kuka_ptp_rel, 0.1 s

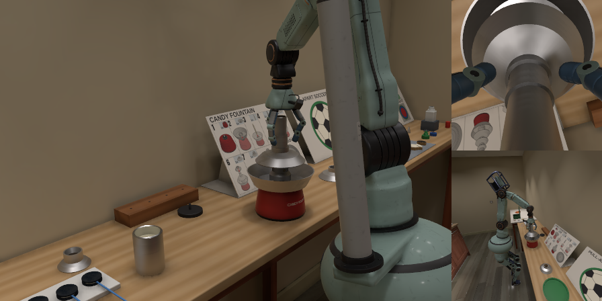R joints 26 -1 120 5 53 -66, 319 -153 1038, 1 1 -100, 80 60 1, 67, tips 0 -41 146, 36 21 147, -36 22 146. Torso joints 255. Base. Camera -422 921 1369, 64 -72 -27, -75 -66 -3

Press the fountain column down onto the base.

PTP_REL {A1 0.58, A2 -1.39, A3 -2.07, A4 -0.06, A5 3.19, A6 -0.04}
GRIP(68.7)
